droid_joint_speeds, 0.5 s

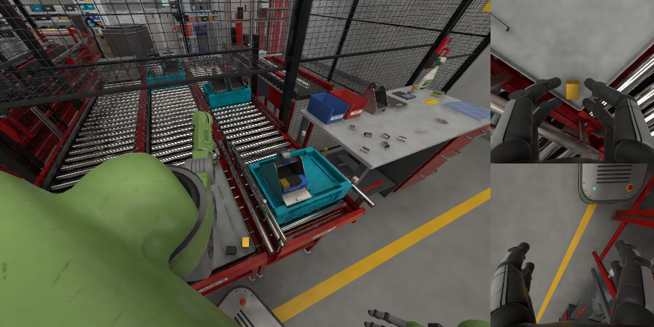R joints 19 -34 56 96 105 165 -4, 355 -291 43, 0 0 -100, 0 100 0, 126, tips 18 -74 147, 18 74 147, -18 74 147, -18 -74 147. L joints 52 43 23 34 137 124 7, 447 660 68, 0 0 -100, -21 98 0, 34, tips 18 25 147, 18 -25 147, -18 -25 147, -18 25 147. Torso joints 679. Base. Head 43 46. Camera 92 57 727, 51 47 -72, 68 -73 0

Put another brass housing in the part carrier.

[0.00, 0.00, 0.00, 0.00, 0.00, 0.00, 0.00, 0.00, 0.000, 0.000, 0.000, 0.000, 0.000, 0.000, 0.000, 0.000, 0.000, 0.000, 0.000, 0.000, 0.00, 0.04, -0.11, -0.02, 0.07, -0.13, 0.04, 0.73, 0.000, 0.000, 0.000, 0.000, 0.000, 0.000, 0.000, 0.000, 0.000, 0.000, 0.000, 0.000, 0.000, 0.000, 0.000, 0.000, 0.00, 0.00]
